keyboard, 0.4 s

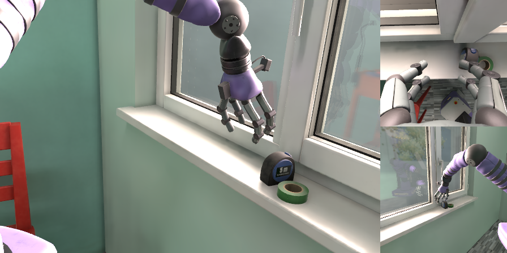R 145 271 753, 29 93 21, 60 0 -80, 62, tips 18 -39 147, 18 39 147, -18 39 147, -18 -39 147. Camera 379, 2 34 94, 100 -5 0

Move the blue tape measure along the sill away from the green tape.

> d27 f3 s28 e10
